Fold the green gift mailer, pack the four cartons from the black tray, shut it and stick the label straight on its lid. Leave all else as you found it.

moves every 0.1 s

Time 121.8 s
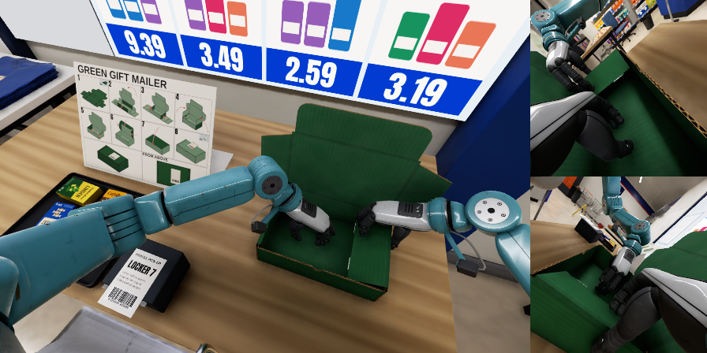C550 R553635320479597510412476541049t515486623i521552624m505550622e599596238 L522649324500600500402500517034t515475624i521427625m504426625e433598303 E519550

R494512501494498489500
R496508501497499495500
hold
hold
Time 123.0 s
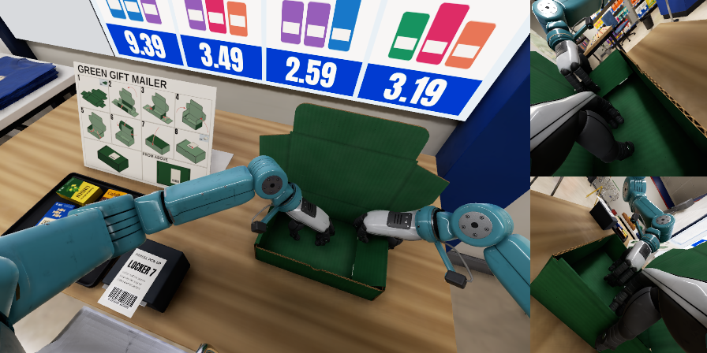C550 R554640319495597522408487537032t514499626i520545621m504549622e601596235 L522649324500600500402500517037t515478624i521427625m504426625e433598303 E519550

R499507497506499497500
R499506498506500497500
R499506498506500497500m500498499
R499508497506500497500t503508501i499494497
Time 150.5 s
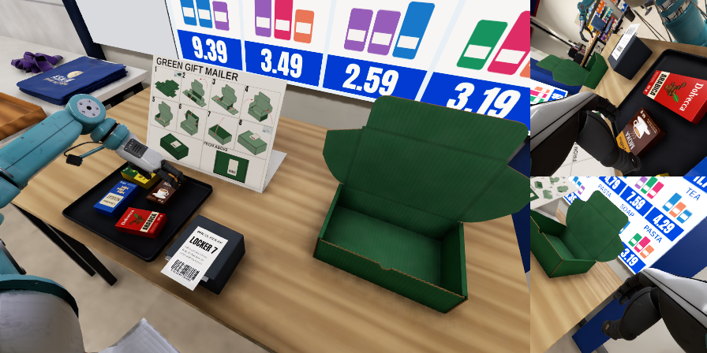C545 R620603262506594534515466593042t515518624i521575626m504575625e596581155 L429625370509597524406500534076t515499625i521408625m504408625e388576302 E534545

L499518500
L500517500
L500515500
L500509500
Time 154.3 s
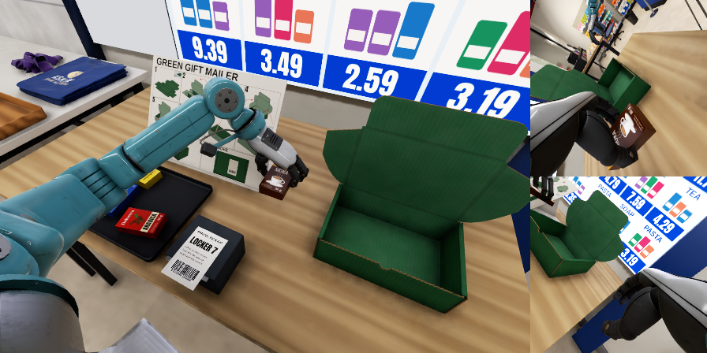C545 R620604262506594534515466593042t515518624i521575626m504575625e596581155 L508608356510597524408499540053t515489624i521421626m504420625e422584323 E534545

L550496484500502499500
L549496482
L549497480
L548498478500501499500
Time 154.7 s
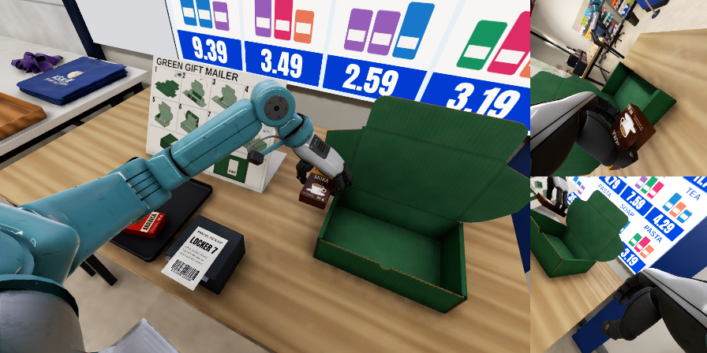C545 R620604262506594534515466593042t515518624i521575626m504575625e596581155 L529607348510597523409500541053t515489624i521421626m504420625e440586326 E534545

L547499477
L546499475500501500500
L546499474500502500500
L546499474
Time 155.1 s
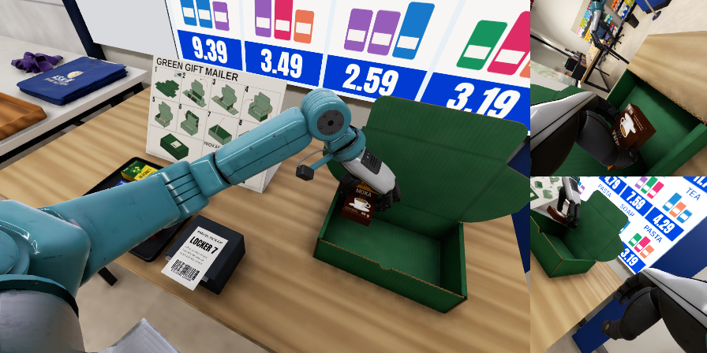C545 R620604262506594534515466593042t515518624i521575626m504575625e596581155 L549607337511597523410500543053t515489624i521421626m504420625e458587325 E534545

L545500474
L545500474500501499500
L544503474
L541508476500501500500
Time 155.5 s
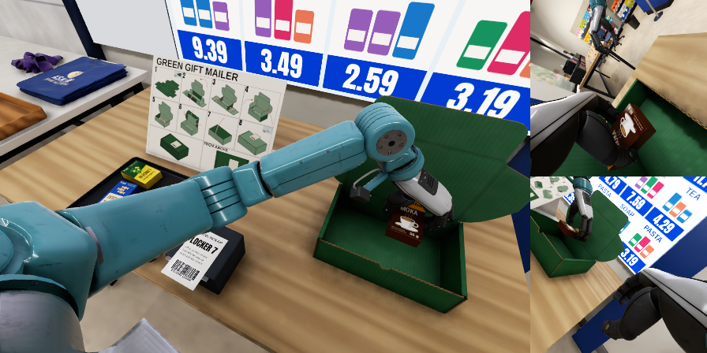C545 R620604262506594534515466593042t515518624i521575626m504575625e596581155 L569608326511597523410500544053t515489624i521421626m504420625e475585320 E534545

L527522484
L512536493501501499500
L503543498
L501542500
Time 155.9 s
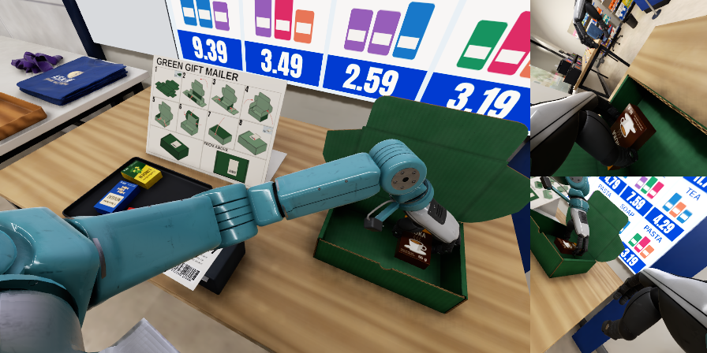C545 R620604262506594534515466593042t515518624i521575626m504575625e597581155 L574623322512597523411500545053t515489624i521421626m504420625e480588314 E534545

L500533500
L499523500
L499517500
L500513500
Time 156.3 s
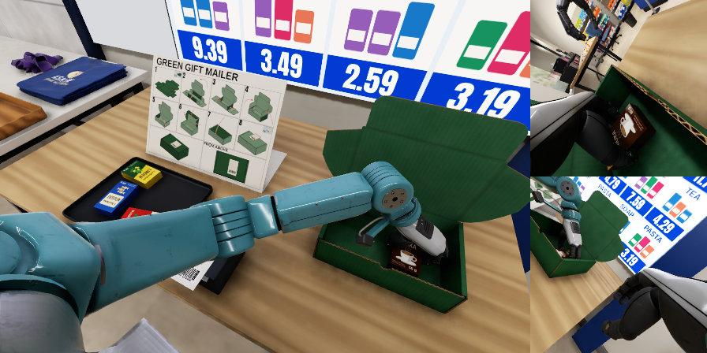C545 R620604262506594534515466593042t515518624i521575626m504575625e596581155 L574633323512597523411500545053t515489624i521421626m504420625e479592311 E534545

L500507500
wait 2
Lt499495500i500504500m500502500
Lt500501500i500501500m500501500
Li500499500m500499500
Lt500501500i500498500m500498500
Lt500501500i500497500m500497500
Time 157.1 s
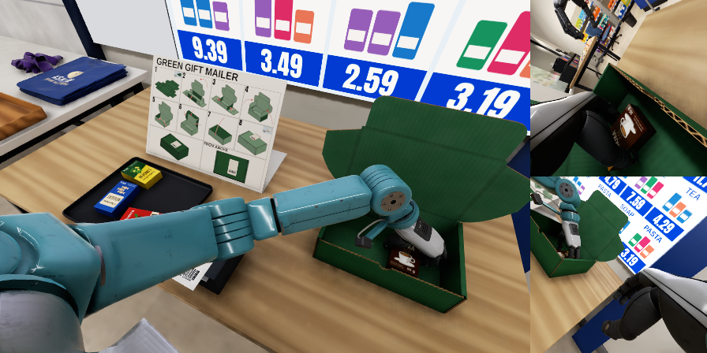C545 R620604262506594534515466593042t515518624i521575626m504575625e596581155 L574634323512597523411500545057t515491624i521419626m504419626e479592311 E534545

Lt500502500i500497500m500497500
Lt500505500i500493500m500494500
Lt500503500
Lt500501500
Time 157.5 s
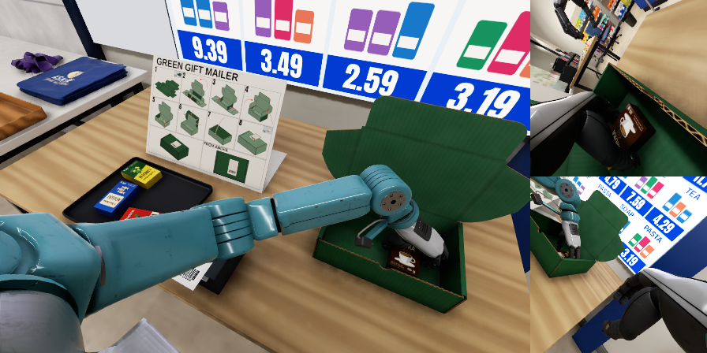C545 R620604262506594534515466593042t515518624i521575626m504575625e596581155 L574634323512597523411500545067t515495624i521413626m504413626e479592311 E534545

L501499500
hold
hold
hold
L500478500t500504500i500495500m500495500
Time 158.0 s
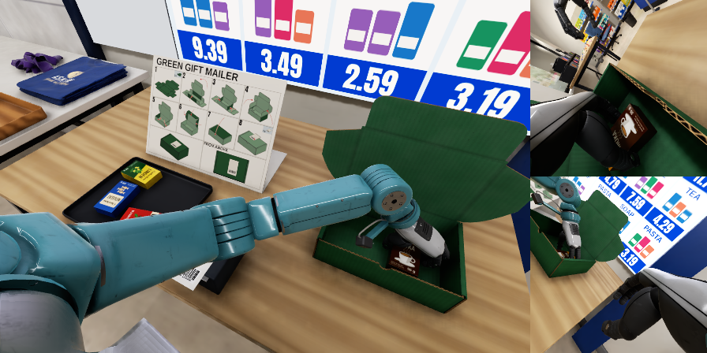C545 R620604262506594534515466593042t515518624i521575626m504575625e596581155 L574634323512597523411500545067t515495624i521412626m504412626e479592311 E534545

L500455500
L499445501
L496449502
L484459511499498500500
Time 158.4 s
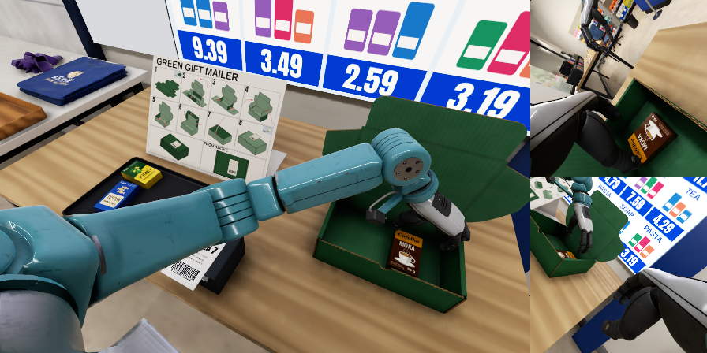C545 R620604262506594534515466593042t515518624i521575626m504575625e596581155 L574613323512596524411500545076t515498624i521408626m504408625e480586316 E534545

L471472521499496500500
L462484528499495500500
L458491529499495500500
L456494530499494500500
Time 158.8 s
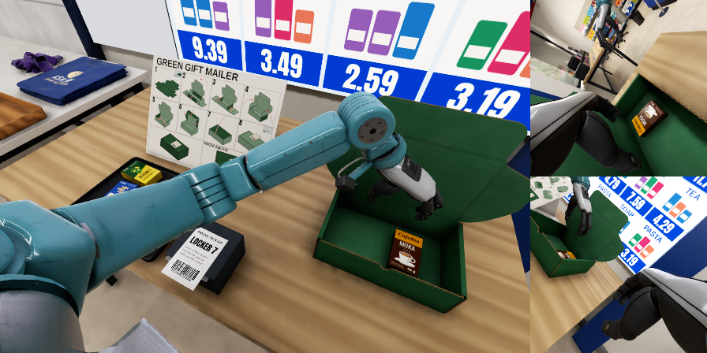C545 R620604262506594534515466593042t515518624i521575626m504575625e596581155 L559604334511597523408501539076t515498624i521407626m504408625e468585323 E534545

L456495531499494500500
L456495531499495500500
L456495530499495500500
L456494529499494500500
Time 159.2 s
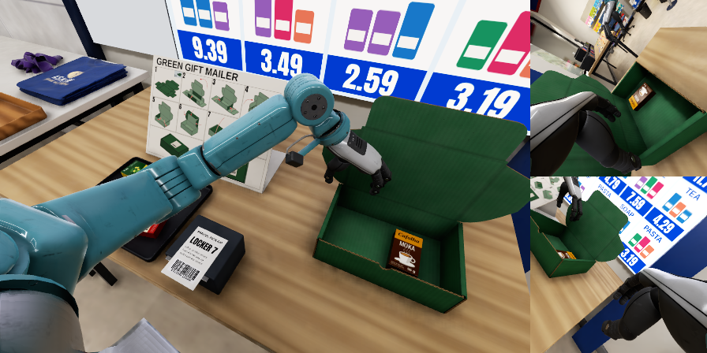C545 R620604262506594534515466593042t515518624i521575626m504575625e596581155 L539601347510597523405502531076t515498624i521407626m504408625e452585327 E534545

L456495528499493500500
L454496526499492500500
L452498523498490500500
L451499518498487500500
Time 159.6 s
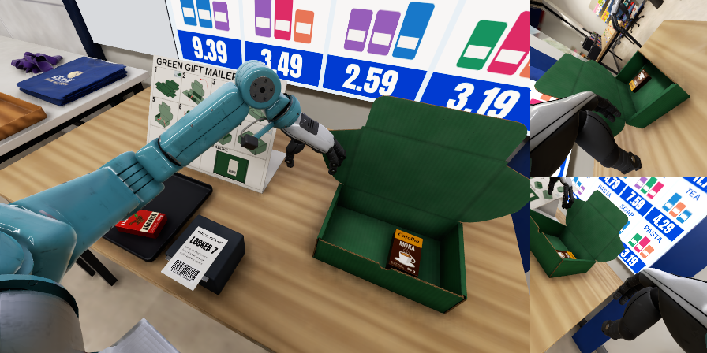C545 R620604262506594534515466593042t515518624i521575626m504575625e596581155 L519600358508597522402503519076t515498624i521407626m504408625e435584327 E534545

L450501513497485499500
L450503508497483499500
L451504503497482499500
L454505499497482499500e456497479
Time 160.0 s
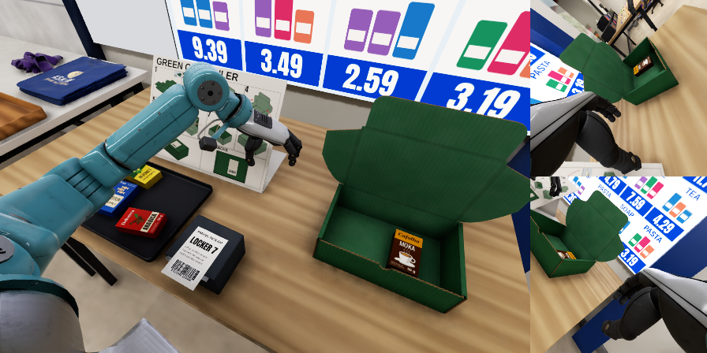C545 R620604262506594534515466593042t515518624i521575626m504575625e596581155 L497601362504598519400506494076t515498624i521407626m504408625e415583321 E534545

L457506496497482499500e459496477
L459507494497481499500e461493475
L461507492497481499500e464492474
L462507491497482500500e469495472
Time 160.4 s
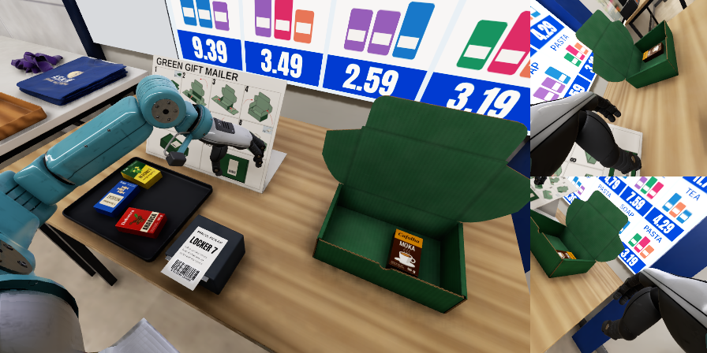C545 R620603262506594534515466593042t515518624i521575626m504575625e596581155 L479603359502599516406507466076t515498624i521407626m504408625e398580310 E534545

L463508491497482500500
L463508491497482499500
L463508490497482499500
L462508490497482499500
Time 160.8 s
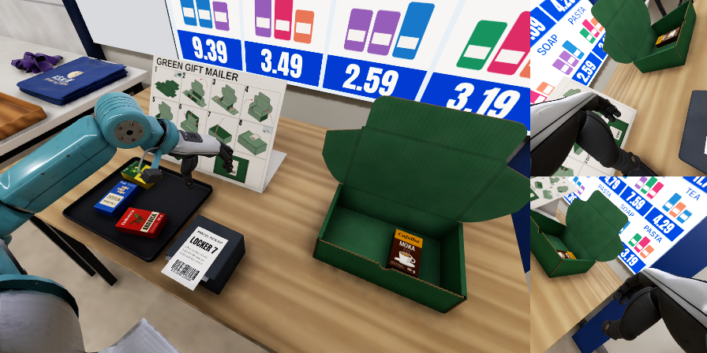C545 R620604262506594534515466593042t515518624i521575626m504575625e596581155 L463606355500599512419507442076t515498624i521407626m504408625e389583296 E534545

L462508491497481500500
L462508491497481500500
L462508491497482499500
L462508490497482499500
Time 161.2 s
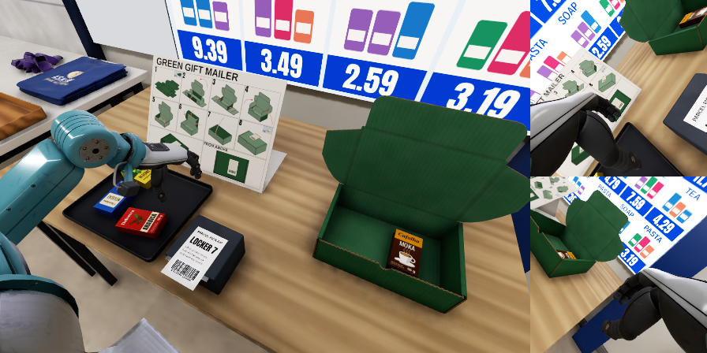C545 R620604262506594534515466593042t515518624i521575626m504575625e596581155 L446610351499600507438505422076t515498624i521407626m504408625e387590279 E534545

L462508490497482500500
L462508491497482500500
L463507491497482499500
L465507491497482499500
